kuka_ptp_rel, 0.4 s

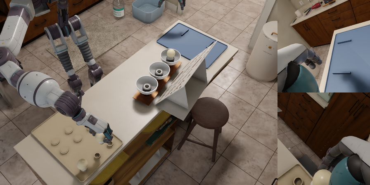R joints 100 44 -75 67 86 -56 -10, 930 -310 145, 0 0 -100, 86 50 0, 42, tips 21 26 153, 34 88 155, 9 89 154. L joints 119 119 -95 137 55 -77 66, 382 612 195, 0 0 -100, -71 -71 0, 119, tips 22 22 148, 30 -138 149, 6 -138 150. Torso joints 492. Camera 1557 -551 1267, -50 38 -78, 60 80 0

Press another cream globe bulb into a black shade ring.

R: PTP_REL {A1 1.92, A2 -0.53, A3 -2.40, A4 10.86, A5 -6.25, A6 -0.71, A7 13.97}
R: GRIP(27.1)
L: PTP_REL {A1 0.11, A2 0.10, A3 0.23, A4 0.08, A5 0.17, A6 -0.09, A7 -0.09}
SET_torso({t1 -1.0})
